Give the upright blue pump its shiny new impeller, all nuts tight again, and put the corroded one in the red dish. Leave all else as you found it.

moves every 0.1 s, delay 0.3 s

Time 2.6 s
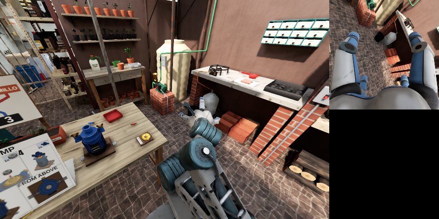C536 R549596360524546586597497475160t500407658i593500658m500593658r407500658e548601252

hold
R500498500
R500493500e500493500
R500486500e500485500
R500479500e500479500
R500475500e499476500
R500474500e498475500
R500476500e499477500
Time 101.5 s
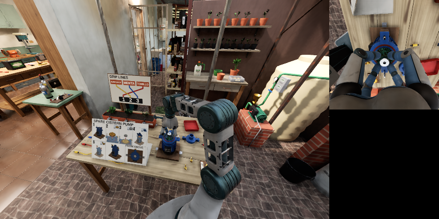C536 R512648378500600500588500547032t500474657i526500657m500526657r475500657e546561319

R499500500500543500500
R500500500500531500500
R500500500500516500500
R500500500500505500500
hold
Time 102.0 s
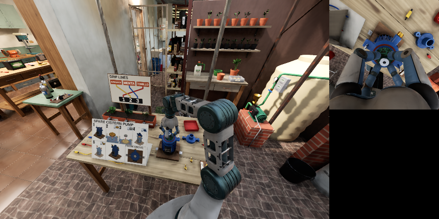C536 R511649378500600500592500461032t500474657i526500657m500526657r475500657e546561319

hold
Rt500505500i495500500m500495500r504500500
R500500500500499500500
Rt500505500i495500500m500495500r504500500
R500500500500498500500t500505500i495500500m500495500r504500500
R500500499500497500500t500500499i499500500m500499500r504500501
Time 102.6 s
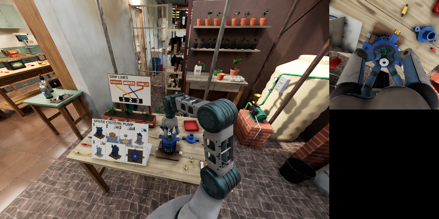C536 R511649378500600500588500453029t500476658i524500657m500524657r476500657e546561319

R500500499500496500500t500500499i500500499r504500500
R500500500500490500500t500505498i494500497m500495497r503500498
R500500500500481500500t500509497i487500494m500488495r508500495
R500500500500466500500t500510496i485500494m500486494r510500494
R500500500500453500500t500510496i485500493m500485493r512500494
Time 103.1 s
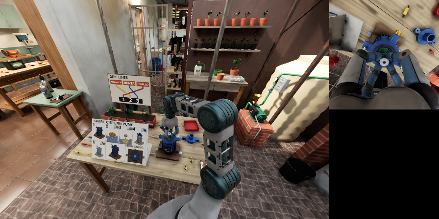C536 R511648378500600500591500459024t500478657i522500658m500521658r480500658e546561319

R500499500500447500500t500511495i483500492m500484492r513500493
R500499500500446500500i482500491m500483491r515500492e503504500
R500500500500446500500
R500499500500446500500t500511495
R499499500500446500500r514500493
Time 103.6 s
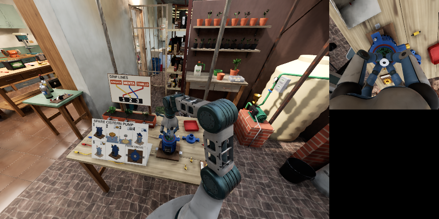C536 R512649378500600500595500532021t500480657i520500657m500520657r481500657e546561319

R499499499500447500500
R500499499500447500500
R499499499500446500500
R499499499500446500500
R500499499500446500500
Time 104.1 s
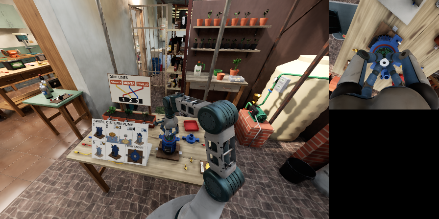C536 R511649378500600500525500597020t500481657i520500657m500520657r481500657e547562319

R499499499500446500500
R500499499500446500500
R500499499500446500500e501504501
R500499499500446500500
R500499499500446500500
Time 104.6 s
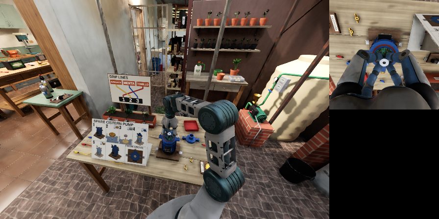C536 R511649378500600500432500573020t500481657i520500657m500520657r481500657e547562319

R499500499500446499500
R500499499500446500500
R500499499500446500500
R500499499500447500500
R500499499501447500500
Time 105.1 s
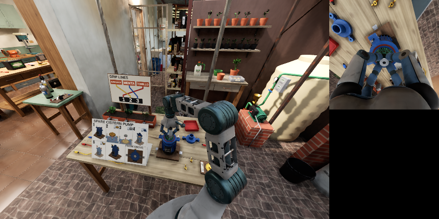C536 R511648378500600500402500482020t500480657i520500657m500520657r481500657e547563319

R500499499501446500500
R500499499500448500500
R500500499500457500500
R500499499500469500500e502503499
R500499499500483500500
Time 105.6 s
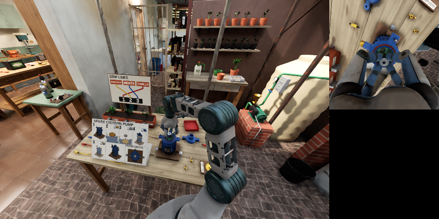C536 R511648378500600500462500408020t500480657i520500657m500520657r481500657e547562319

Rm501483492r515500492
Rm501483492
Rm501483492
Rt500508496i487500494m501487494r511500494
R500500499500501500500t500503499i495500498m500496498r504500498
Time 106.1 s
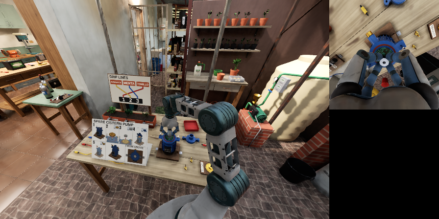C536 R511649378500600500500500400020t500480657i520500657m500520657r481500657e548564319

R501500499500502500500t500499500i501500500m500501500r499500500
R500500499500502500500t500497500i503500500m500503500r497500500
R500500500500504500500t500496500i505500500m500505500r495500500
R501500500500512500500
R501500500500521500500t500498500r498500500
R500499500500534500500t500498500r499500500
R499499500500546500500m500501500r499500501
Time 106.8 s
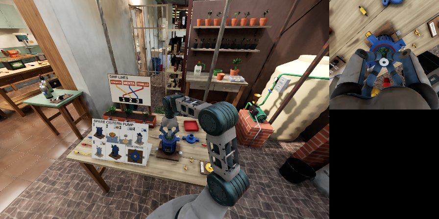C536 R511649378500600500494500400028t500476658i524500658m500523657r477500657e548563319

R499500500500551500500
R500500500500552500500
R501500500500552500500r499500500
R500499500500552500500
R500499500499552500500e501503501
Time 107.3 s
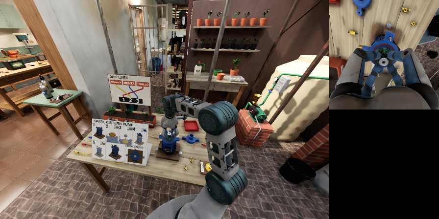C536 R511648378500600500428501431033t500474658i526500658m500526658r475500658e547563319

R500500500499552501500
R500500500500552501500
R500500501500552500500
R500500500500552500500
R500499500500552500500
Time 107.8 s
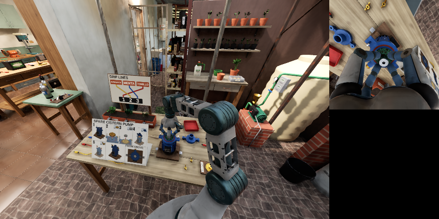C536 R511648378500600500402500520033t500474658i526500658m500526658r474500657e547563319

R500499500500552500500
R500500500500552500500
R500500500500552500500
R500499500500552500500
R500500500500552500500e501502500
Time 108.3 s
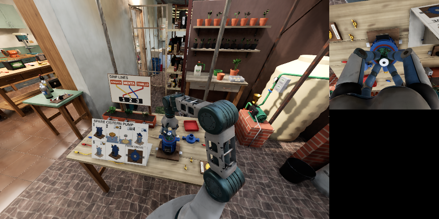C536 R511648378500600500461500592033t500474658i526500658m500526658r474500657e547562319

R500500500500551501500
R501500499500551501500
R500499500500552500500
R499500500500552500500
R500500500500552500500
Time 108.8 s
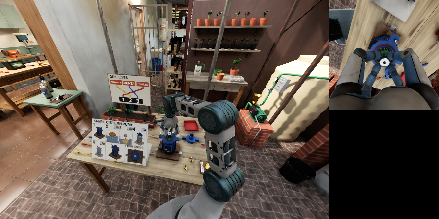C536 R511648378500600500554500584033t500474658i526500658m500526658r474500657e547562319

R501499500500552500500
R500499500500551500500
R500500500500542500500
R500500500500530500500e502502500
R500500500500516500500
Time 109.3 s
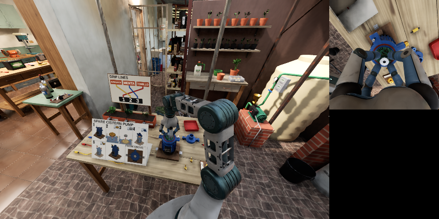C536 R512647378500600500600500504033t500474658i526500658m500526658r474500657e546561319

hold
hold
R499500500500500500500
hold
Rt500505500i494500500m500495500r505500500
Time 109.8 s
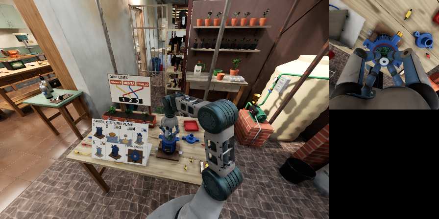C536 R511648378500600500594500467033t500474658i526500658m500526658r474500657e547561319

R500500500500499500500
R500500500500498500500t500506500m500495500r505500500
Rt500506500i499500500m500495500r505500500
R500500500500498500500t500501500m500499500r505500500
R500500500500498500500r505500500
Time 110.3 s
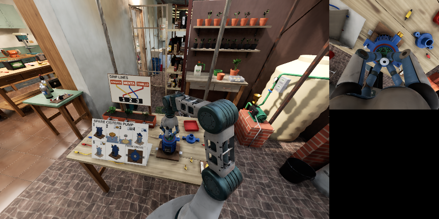C536 R511648378500600500594500467025t500478658i522500658m500522658r478500657e547561319

R501500500500493500500t500504498i494500497m500494497r503500498
R500500500500486500500t500509496i488500495m500488495r508500495
R500500500500474500500t500511496i485500494m500486494r511500494
R500500500500460500500t500510496i486500494
R500499500500451500500t500510495i485500493m500485493r513500494
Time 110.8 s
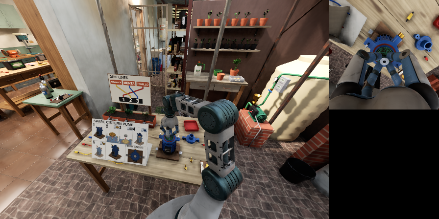C536 R511648378500600500597500476023t500480658i522500658m500521658r481500658e547561319

R500499500500448500500t500511495i484500492m500484492r515500493
R500500500500448500500t500512494i482500491m500482491r516500492
R500499500500448500500
R500499500500448500500
R499499500500448500500
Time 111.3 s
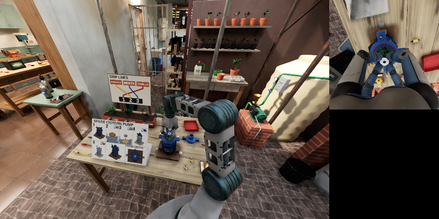C536 R512648378500600500585500552020t500481658i521500658m500520658r481500657e547561319

R499499500500448500500e502504500
R499500500500447500500
R499499500500447500500
R499499500499448500500
R499499499500448500500
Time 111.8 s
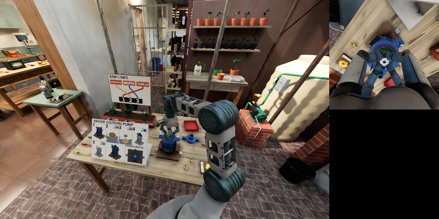C536 R512648378500600500505500600020t500481657i520500658m500520658r481500657e547562318

R499499499500448500500
R499499499500448500500
R499500499500448499500
R499499499500447500500
R499499498500447500500
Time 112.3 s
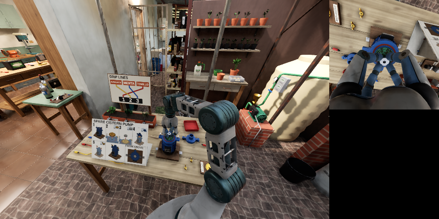C536 R512647378500600500421500561020t500481657i520500658m500520658r481500657e547562318

R499500498500448500500
R500499498500448499500
R500499498500448499500e501504499
R500499498500448500500
R500499498500448500500
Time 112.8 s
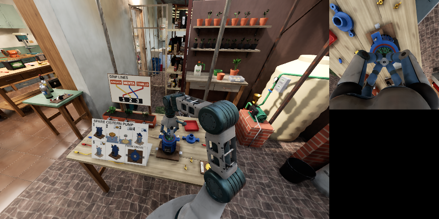C536 R511647378500600500405500469020t500481658i520500658m500520658r481500657e547562319

R500500499500448500500
R500499498500453500500
R501499499500463500500
R501500499500477500500
R500500499500490500500
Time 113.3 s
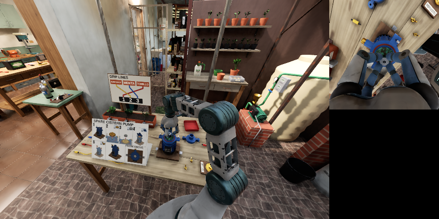C536 R511647378500600500471500404020t500481658i520500658m500520658r481500657e548563319

hold
hold
R501491499
R502482499
R509480499500502500500
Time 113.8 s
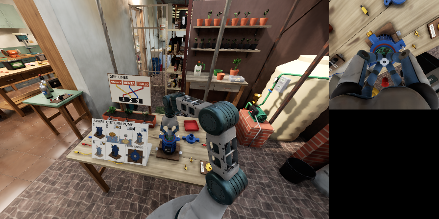C536 R511647378500600500500500400020t500481658i520500658m500520658r481500657e548563318

R518485498500503500500
R530493497500505500500
R539500495500508500500
R544508495500510500500
R546515495499510499500
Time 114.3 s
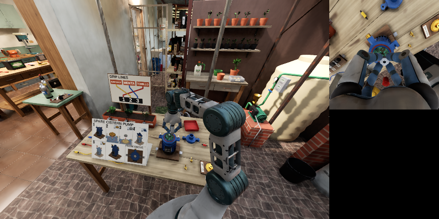C536 R517640377500600500497500400020t500481657i520500658m500520658r481500657e551561316

R546522495499510499500
R544526496500511500500
R541531496500511500500
R537535496500510500500e513507501
R532539496501510500500
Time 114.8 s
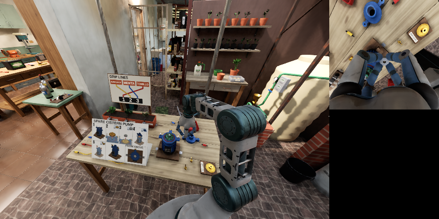C536 R541647375500600500479500402020t500481657i520500658m500520658r481500657e560560309

R527542496501510500500
R521545498500510499500
R517547499500511499500
R513546498501510500500
R508543498501509500500
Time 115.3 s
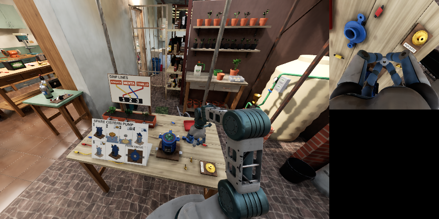C536 R558668373500600500460500408020t500481657i520500658m500520658r481500657e566564312

R503536499
R501528500500502500500r517500491
R500519500e500510509
R500512500e501509503
R500505500e500503501
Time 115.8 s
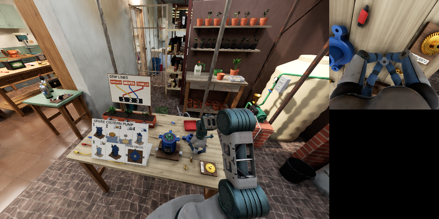C536 R563690372500600499448499415020t500481657i520500658m500520658r481500657e567571323

R500502500e500501500
Re500501500
hold
R500500500
hold
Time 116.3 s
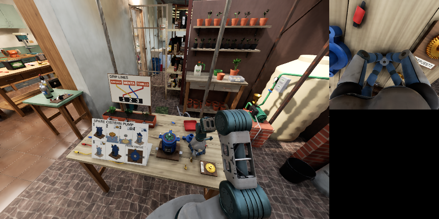C536 R563694372500600499447500415020t500481657i520500658m500520658r482500657e567574326

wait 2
Rt500510496i485500493m500485493r514500493
Rt500504498i494500497m500493497r506500497
Rt500499500i501500500m500501500r499500500
Rt500497500i503500500m500503500r497500500
Rt500495500i504500500m500505500r495500500
Rt500491500i508500500m500508500r491500500
Rt500491500i509500500m500508500r493500500
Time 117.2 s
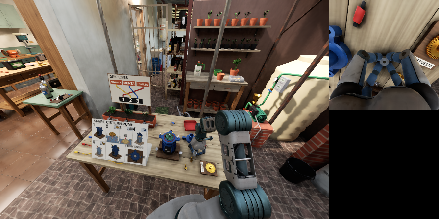C536 R563694372500600500447500415022t500480658i521500658m500521658r481500657e567574325

Rt500492499m500505499
Ri505500499m500501499
Rt500499500i501500500m500499500
Rt500503501i499500500
Ri497500500
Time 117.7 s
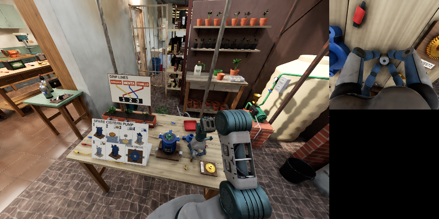C536 R563694372500600500447500415040t500470657i530500658m500529658r472500657e567574325

Rt500499500i499500500
R500500500t500504499i493500498m500492498r508500498
R500494500t500507497i488500496m500487495r513500496
R500485500t500511496i483500493m500483493r517500493
R499474500t500499501i502500502m500505502r495500502
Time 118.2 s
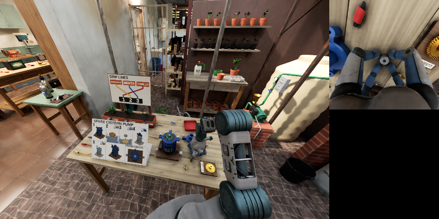C536 R563694372500600500447500415039t500470657i530500657m500528658r472500657e567574325

R498465500500499500500
R495458501500498500500
R491454501500497500500t500498501
R486452502500497500500i502500500m500502500r498500500
R481453502499497500500
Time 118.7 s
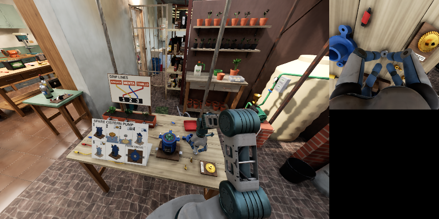C536 R563682372500600500448500414032t500473657i524500657m500524657r476500657e567569320

R476456503499497500500
R471459503499497500500
R466463504499497500500
R462467505499497500500
R458472505499497500500
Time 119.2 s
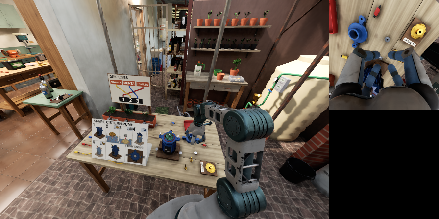C536 R553657373500600501453501412036t500472658i527500657m500528657r473500657e565562309

R455476505500497500500
R454482505500496500500
R453488505
R457496505499498500500e482507516
R463502504500498500500
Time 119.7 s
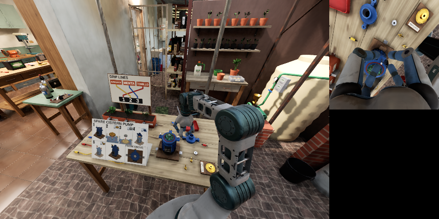C536 R531641376500600501458501409036t500472658i527500657m500528657r472500657e558560310

R475508503
R484511502
R493509501
hold
R500500500
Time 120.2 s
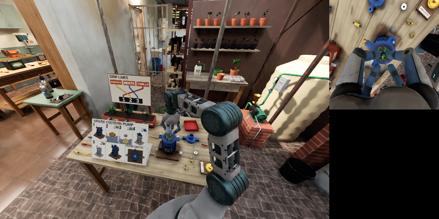C536 R513641378501600500461501408036t500472658i527500657m500528657r472500657e549562317

hold
R500501500
R500508500
R500517500
R500520500
R500518500
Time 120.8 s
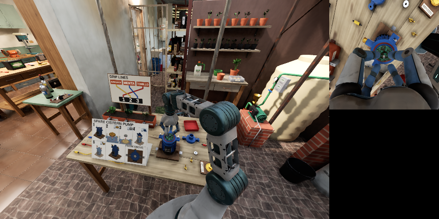C536 R511643378500600500461500408036t500472658i527500657m500528657r472500657e548562318

R500511500
R500504500
hold
hold
Rt500505500i495500500m500496500r504500500
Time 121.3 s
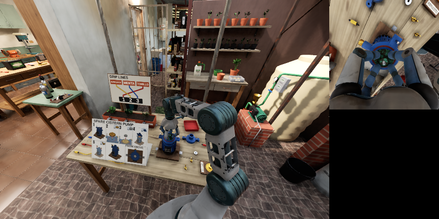C536 R511651378500600500461500408036t500473657i527500657m500527657r473500657e547564319

hold
Rt500505500m500496500r504500500
Rt500505500i495500500m500496500r505500500
Rt500505500i495500500m500496500
Rt500505500m500496500r505500500
Rt500500499i495500500m500495500r505500500
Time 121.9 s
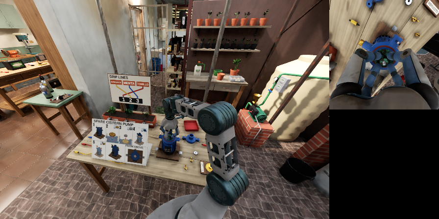C536 R511651378500600501461501408029t500477658i523500657m500524657r476500657e547564319

Rt500499500i501500500m500495500r505500500
Rt500505498i494500498m500495498r505500498
Rt500512495i487500493m500488493r512500493
Rt500516492i478500488m500481489r519500488
Rm500481489r520500489
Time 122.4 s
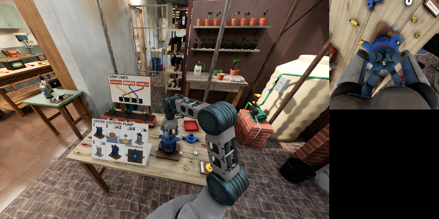C536 R511651378500600501461501408022t500479658i520500658m500520658r481500658e547564319

Rt500514493
Rr519500490
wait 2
R500491499
R500481500
R501471501
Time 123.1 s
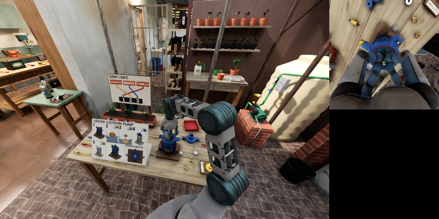C536 R511651378500600500461501408018t500482657i518500657m500519657r482500657e547564319

R503469503
R510476510501501500500
R517484518502502501500
R524493527503505501500
R530501533505507501500
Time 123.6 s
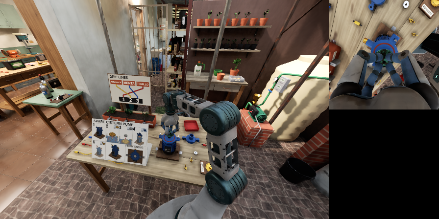C536 R512641379500600500461501408018t500482657i518500657m500519657r482500657e548562318

R533508536506507501500
R535511537507507501500
R535514537507508501500
R534516537507508501500e511512515
R534518536508508501500
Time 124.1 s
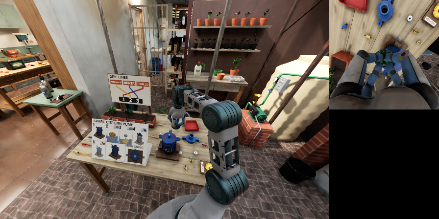C536 R525639393499600507453506412018t500482657i518500657m500519657r482500657e552563322

R534519536508508501500
R533519536508508501500
R532520536507508501500
R533521535507508501500
R532522534508508501500
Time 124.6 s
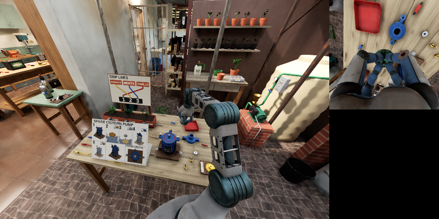C536 R544648413499598519441515421018t500482657i518500657m500519657r482500657e557570331

R530522532508508501500
R526520529506507501500t500513494i479499489m501481490r519499490
R520518523504504500500i479499489m501481490r519499490
R514515517i479499489m501481490r519499490
R508509509i479499489m501481490r519499490
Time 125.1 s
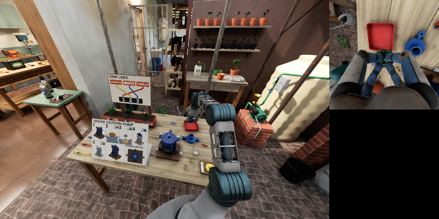C536 R561659431500595531430522432018t500482657i518500657m500519657r482500657e562578342

Ri479499489m501481490r519499490
Ri479499489m501481490r519499490
Ri479499489m501481490r519499490
R500501500i479498488m501481489r519498489
R501509502i479498488m501481489r519498489e502508502
